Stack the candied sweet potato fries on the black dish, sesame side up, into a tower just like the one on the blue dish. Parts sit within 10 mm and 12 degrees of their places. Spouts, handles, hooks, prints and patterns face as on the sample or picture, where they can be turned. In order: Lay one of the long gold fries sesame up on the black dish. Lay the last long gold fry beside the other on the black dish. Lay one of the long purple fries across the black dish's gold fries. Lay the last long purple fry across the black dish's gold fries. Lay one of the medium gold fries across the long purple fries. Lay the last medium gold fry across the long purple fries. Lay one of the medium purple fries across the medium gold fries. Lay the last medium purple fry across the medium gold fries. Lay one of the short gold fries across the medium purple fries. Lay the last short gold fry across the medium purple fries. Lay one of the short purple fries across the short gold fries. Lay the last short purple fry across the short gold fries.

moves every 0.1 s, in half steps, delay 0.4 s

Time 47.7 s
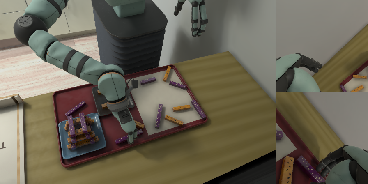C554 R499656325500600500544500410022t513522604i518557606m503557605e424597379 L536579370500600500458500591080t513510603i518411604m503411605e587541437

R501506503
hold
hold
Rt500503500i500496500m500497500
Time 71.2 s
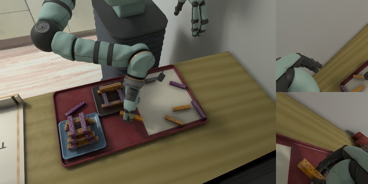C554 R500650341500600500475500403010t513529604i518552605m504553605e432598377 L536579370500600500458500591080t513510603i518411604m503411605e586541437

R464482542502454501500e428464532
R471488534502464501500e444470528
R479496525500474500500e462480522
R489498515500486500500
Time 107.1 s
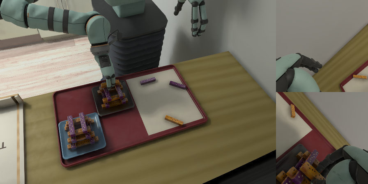C554 R481643367500600500530500405010t513528604i518550605m503551605e401582389 L536579370500600500458500591080t513510603i518411604m503411605e587541437

R501498503t501500500i500499500m500499500
Rt500499500i500501500m500501500
Rt500499500i500502500m500502500
Rt500498500i500503500m500503500
Rt500497500i500503500m500504500
R501486503t500491500i500510500m500509500
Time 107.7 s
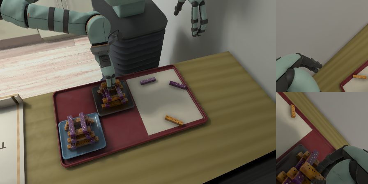C554 R481643367500600500530500405012t513526604i518550605m503552605e401582389 L536579370500600500458500591080t513510603i518411604m503411605e587541437

R503474502i500510500
R516462496498506499500
R533458487500512500500
R562478473500522500500m500501500
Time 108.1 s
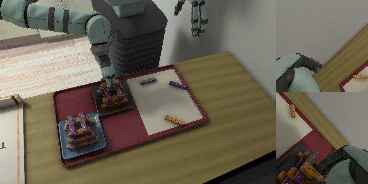C554 R481643367500600500530500405017t513524604i518553605m503555605e401582390 L536579370500600500458500591080t513510603i518411604m503411605e587541437

R587502462500532500500
R597516457500534500500e623534444
R597522457497534501500
R596524458497534501500
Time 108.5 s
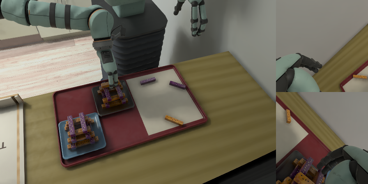C554 R489636363500600500521500402033t513517604i518563605m503562605e410582383 L536579370500600500458500591080t513510603i518411604m503411605e587541437

R595524460498536499500
R593526459498536499500
R593526459498534499500
R589526462497532498500
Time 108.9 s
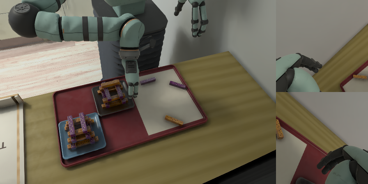C554 R507640354499600501498501400033t513517604i518563605m503562605e437589374 L536580370500600500458500591080t513510603i518411604m503411605e586541437

R581526464497530498500
R563524472498522499500
R542518483497516498500
R518510492497508498500
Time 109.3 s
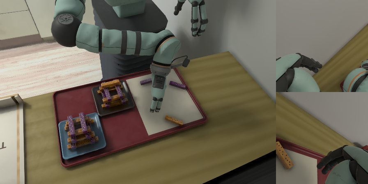C554 R528646345499600501471501404033t513517604i518563605m503562605e464593375 L536579370500600500458500591080t513510603i518411604m503411605e586541437

R504502498
hold
hold
hold
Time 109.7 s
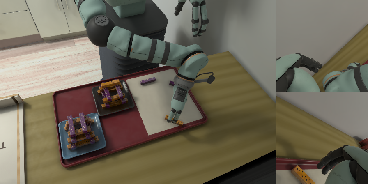C554 R541651339499600501457500410033t513517604i518563605m503562605e479595380 L537579370500600500458500591080t513510603i518411604m503411605e586541437

hold
R498496503
R496496502
R496498502
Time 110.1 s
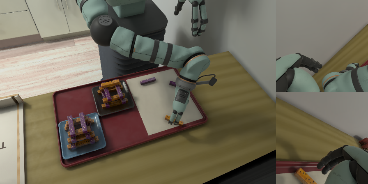C554 R541652338500600500457500410033t513517604i518563605m503562605e479596380 L536579370500600500458500591080t513510603i518411604m503411605e586541437

hold
hold
hold
R498518503t500505500i499494500m500495500
R497538505t500510500i499489500m500489500
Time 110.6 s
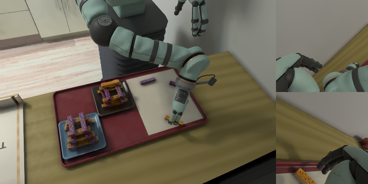C554 R540652339500600500457500410033t513517604i518563605m503562605e479596380 L536579370500600500458500591080t513510603i518411604m503411605e586541437

R498530503t500511500i500488500m500488500
R499512502t500501500i500498500m500499500
R500504504t500505499i500496499m500499499
Rt500501500i500497500m500497500
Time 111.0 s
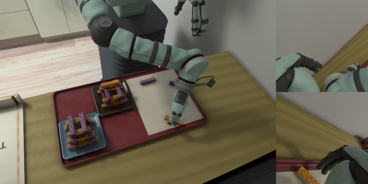C554 R540656339500600500457500410024t513521604i518558606m503558605e479598381 L536579370500600500458500591080t513510603i518411604m503411605e586541437

hold
Rt500498500i500500499m500501500
Rt500503499i500498499m500501499
Rt500506499i500497499m500500499
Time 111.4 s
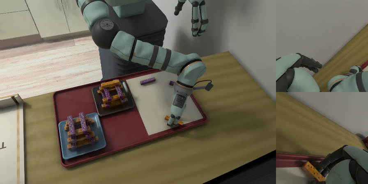C554 R540659339500600500457500410013t513526604i518551605m503553605e480599382 L536579370500600500458500591080t513510603i518411604m503411605e586541437

Ri500496499
R499494502m500498500
R499488502i499495499
R496478502500498500500t501505499
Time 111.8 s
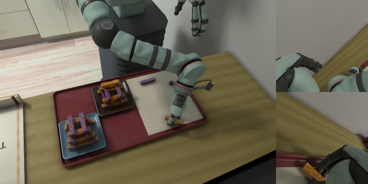C554 R540659339500600500457500410011t513527604i518550605m503552605e480599381 L536579370500600500458500591080t513510603i518411604m503411605e586541437

R489460507500496500500m500498500
R478446510500492500500t501506498m500497499
R451448518500480500500
R424454528500470500500
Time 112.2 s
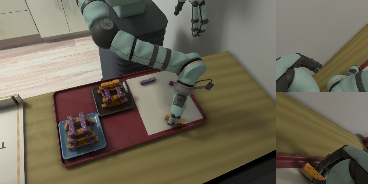C554 R540656339500600500458500409010t513527604i517549605m503551605e479598381 L536579370500600500458500591080t513510603i518411604m503411605e586541437

R411464534502466501500
R408472535502464501500
R408476535502462501500e380480500
R409476533502462501500
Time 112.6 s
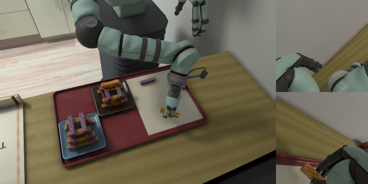C554 R530646342500600499471499404010t513527604i517549605m503551605e462594375 L537579370500600500458500591080t513510603i518411604m503411605e587541437

R409476533501462503500
R409478533501464503500
R414478533502466501500t500506499i500494498
R422482531502468501500
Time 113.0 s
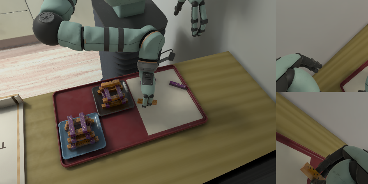C554 R507640350501600499503499400010t513527604i517549605m503551605e435589374 L536579370500600500458500591080t513510603i518411604m503411605e586541437

R438488524502474501500
R455494518502480501500
R478498510
R495498504
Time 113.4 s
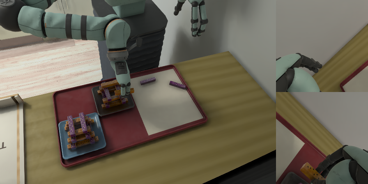C554 R491637356500600499525499403010t513527604i517549605m503550605e411583383 L536579370500600500458500591080t513510603i518411604m503411605e587541437

hold
R501496503
R501500503
R501514503500508500500
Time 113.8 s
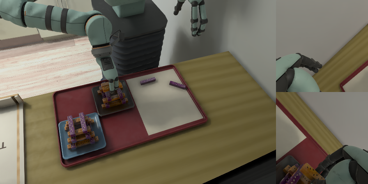C554 R485637358500600500534500406010t512527604i517549605m503550605e403580388 L536579370500600500458500591080t513510603i518411604m503411605e587542437

R501526503500514500500
R502524501500510500500
R502516501
hold
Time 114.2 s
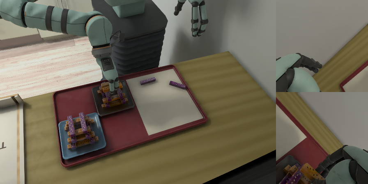C554 R485639358500600500530500405010t512527604i517549605m503550605e404581387 L536579370500600500458500591080t513510603i518411604m503411605e587541437

hold
hold
hold
hold
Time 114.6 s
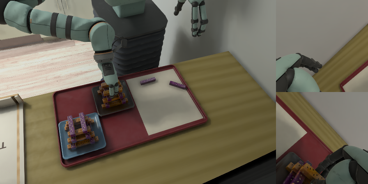C554 R485643358500600500527501404010t512527604i517549605m503550605e405584387 L536579370500600500458500591080t513510603i518411604m503411605e587541437

R503496502
hold
hold
hold
Rt500504499i500498499m500499500
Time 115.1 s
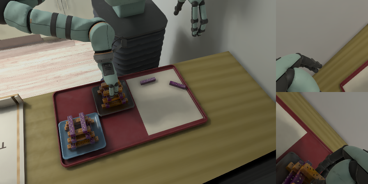C554 R485643358500600500527500404010t512527604i517549605m503550605e405584387 L536579370500600500458500591080t513510603i518411604m503411605e587541437

R501498503t500501500i500499500m500499500
Rt500499500i500501500m500501500
Rt500498500i500502500m500502500
Rt500497500i500502500m500503500
Rt500497500i500503500m500503500
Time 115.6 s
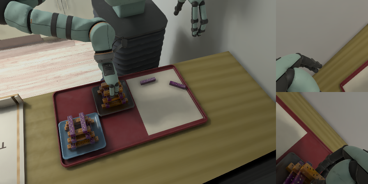C554 R485643358500600500527500404010t512527604i517549605m503551605e405584386 L536579370500600500458500591080t513510603i518411604m503411605e587541437

R501488503t500494500i500508500m500507500
R501476505
R510462510i500506500
R523458520499498502500
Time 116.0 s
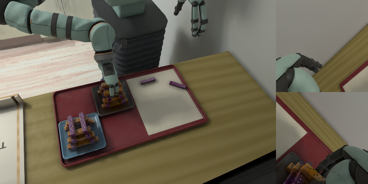C554 R485643358500600500527500404015t512524605i518551605m503553605e405584386 L536579370500600500458500591080t513510603i518411604m503411605e587541437

R545474538500496500500m501501500
R564494553500494500500
R573510561500492500500
R574520559500492500500
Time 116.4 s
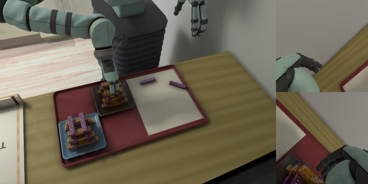C554 R487636360500600500528500404027t512519605i518559605m503559605e407581385 L536579370500600500458500591080t513510603i518411604m503411605e587541437

R572524560500492500500
R568526558500492500500
R562534552500494500500
R552540546500494500500
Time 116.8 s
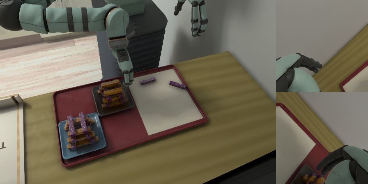C554 R500637370500600500532500405028t512519605i518560605m504560605e422588378 L536579370500600500458500591080t513510603i518411604m503411605e587541437

R535540532e541532501
R518534517
R507518508
hold
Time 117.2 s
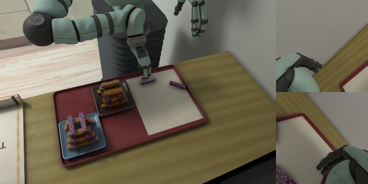C554 R515645382499600500537500407028t512519605i518560605m504560605e439597375 L536579370500600500458500591080t513510603i518411604m503411605e586541437

R499498502
hold
R501500503
R499516502500498500500
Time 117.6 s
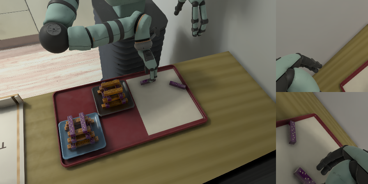C554 R518651385499600500538500407028t512519605i518560605m504560605e442601376 L536579370500600500458500591080t513510603i518411604m503411605e586541437

R499532502
R499530502
R499518502
R499506502
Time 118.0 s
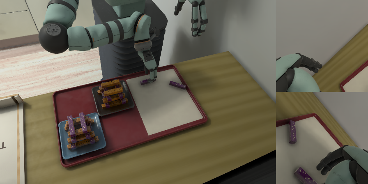C554 R518652385499600500538500408028t512519605i518560605m504560605e441602376 L536579370500600500458500591080t513510603i518411604m503411605e586541437

hold
hold
Rt501506500i500495500m500495500
Rm500490500
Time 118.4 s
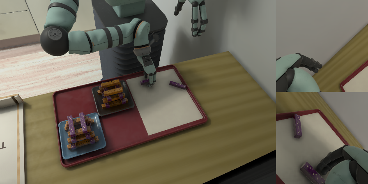C554 R518658385499600500539500408028t512519605i518560605m504560605e441605377 L536579370500600500458500591080t513510603i518411604m503411605e586541437

Ri500495500m500495500
Rt500505500i500494500m500495500
Rt500504500i500495500m500497500
Rt500504500i500496500
R501498503t500504499i500497499m500498499
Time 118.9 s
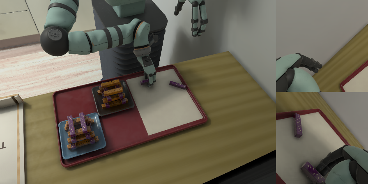C554 R518658385499600500539500408018t513523605i518556605m504554605e441605377 L536579370500600500458500591080t513510603i518411604m503411605e586541437

Rt500507498i500496498m500498499
R501492503
R501484503t500507498i500495499m500497499
R496468500498496499500
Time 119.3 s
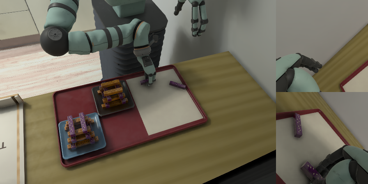C554 R518658385499600500539500408011t513527605i518551606m504551605e441605377 L536579370500600500458500591080t513510603i518411604m503411605e586541437

R490448497498490499500
R480440491500476500500
R464446482502460501500
R454456476502450501500
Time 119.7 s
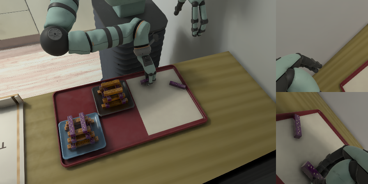C554 R518656384500600500539500408010t513528604i518550605m504551605e440603377 L536579370500600500458500591080t513510603i518411604m503411605e586541437

R452464475500448500500
R453468473500448500500
R455470474500446500500
R454470476500446500500
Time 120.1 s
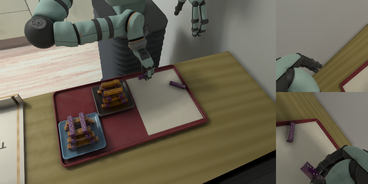C554 R512645381499600500559500419010t513528604i518550605m504550605e424592378 L536579370500600500458500591080t513510603i518411604m503411605e587541437

R454470476500446500500
R455470474500446500500
R453470473500448500500
R453470473500448500500
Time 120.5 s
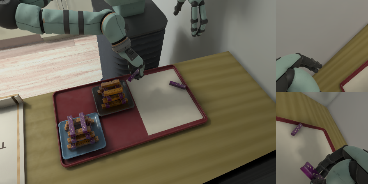C554 R500638374499600500589500454010t513528604i518550605m504550605e407580385 L536579370500600500458500591080t513510603i518411604m503411605e587541437

R455472474500446500500
R457476478500446500500
R461486480502450501500
R468502484500460500500
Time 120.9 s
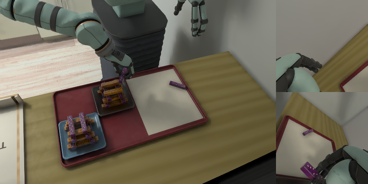C554 R491632368500600500599500487010t513528604i518550605m504550605e399572392 L536579370500600500458500591080t513510603i518411604m503411605e587541437

R480522491500474500500
R488526497499486502500
R495510501499494502500
hold
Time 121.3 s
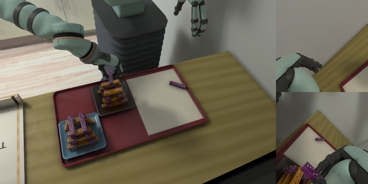C554 R481629362500600500597500525010t513528604i518550605m504550605e399573392 L536579370500600500458500591080t513510603i518411604m503411605e587541437

R502496504
hold
R501506503
R502524501500502500500
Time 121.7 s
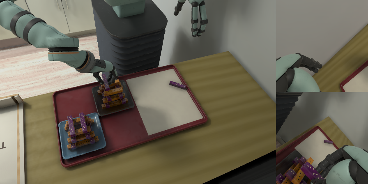C554 R479633361500600500594500534010t513528604i518550605m504550605e399575391 L536579370500600500458500591080t513510603i518411604m503411605e587541437

R502528501
R501518503
R502508504
Rt502507498
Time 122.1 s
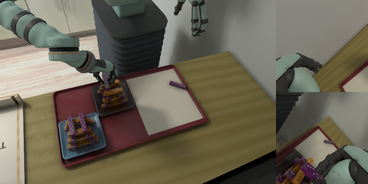C554 R479635361500600500594500534010t513528604i518550605m504550605e399577391 L536579370500600500458500591080t513510603i518411604m503411605e587541437

R501498503
hold
hold
Rt500503499i500498499m500499500
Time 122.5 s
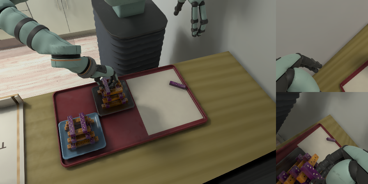C554 R479639361500600500594500533010t513528604i518550605m504550605e400578391 L536579370500600500458500591080t513510603i518411604m503411605e587541437

R501498503t499500500i500499500m500501500
Rt500499500i500501500
Rt500499500i500502500m500502500
Rt500498500i500503500m500503500
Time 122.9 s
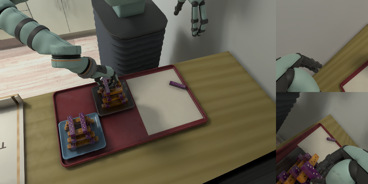C554 R479639361500600500594500533010t514527604i518550606m504550605e400578391 L536579370500600500458500591080t513510603i518411604m503411605e587541437

R501496503t500497500i500503500m500503500
R501488503t500492500i500509500m500508500
R502476504m500508500
R515462506500496500500
